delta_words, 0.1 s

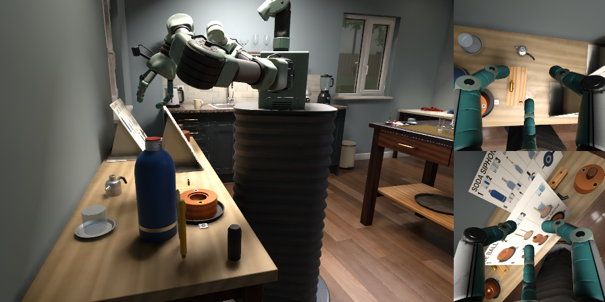R -190 -8 1398, -57 82 4, 78 53 32, 43, tips 0 -30 147, 25 15 147, -26 15 147. L -257 71 899, -50 87 -2, -67 -37 65, 67, tips 0 42 147, 36 -21 147, -36 -21 147. Base. Camera 391, 0 26 97, 100 -1 0

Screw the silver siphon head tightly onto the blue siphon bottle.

R right 1 tipaway 0 open 1t500500499i499499500m500500500 L left 35 down 62 near 9 tipaway 8 ccw 21 tipright 4 open 1t500500500i501500500m500500500 B500500500
